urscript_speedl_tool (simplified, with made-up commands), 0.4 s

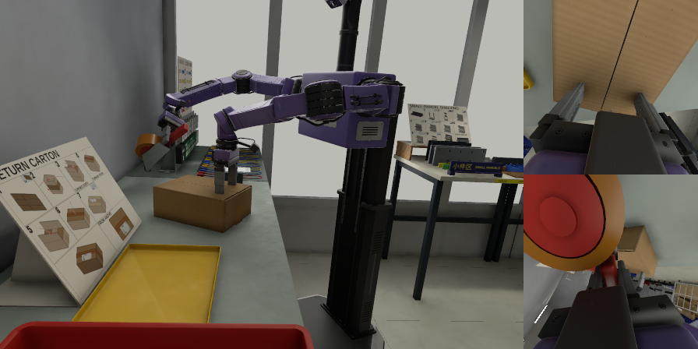R -338 231 1294, 11 65 -75, 69 50 53, 26. L -98 322 1063, 0 100 0, 29 0 96, 94. Base. Camera 438, 1 25 97, 100 -5 0

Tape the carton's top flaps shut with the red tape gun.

right: speedl(in_tool([-0.104, -0.096, 0.089, 0.78, -0.39, 0.71]), a=5)
right: rq_move(211)
left: speedl(in_tool([0.000, 0.000, 0.000, 0.00, 0.00, 0.00]), a=5)
left: rq_move(0)
set_base([0.000, 0.000, 0.000])
